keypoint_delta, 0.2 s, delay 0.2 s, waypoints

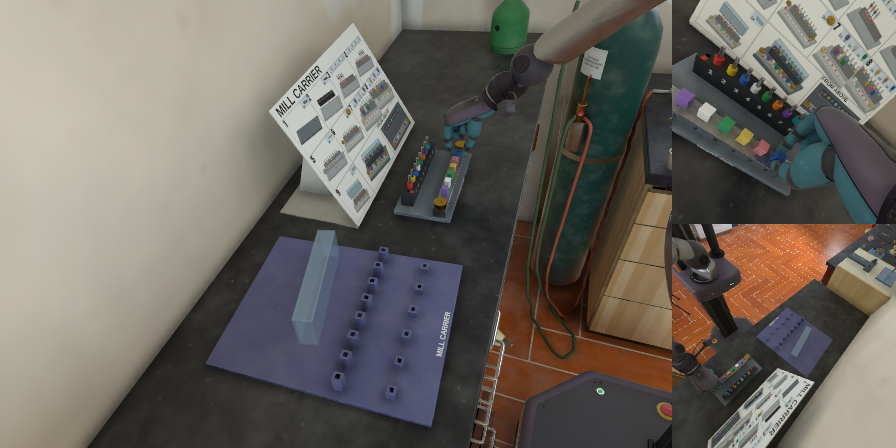R 198 621 873, -4 100 3, -93 -5 36, 0, tips 16 37 125, 17 58 126, 7 45 63, -10 43 56, -22 42 51. Base. Camera 673, -9 68 73, 99 13 0

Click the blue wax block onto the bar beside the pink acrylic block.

R500507499t505534483i506467482m500499500r500499500l501499501 B500500500
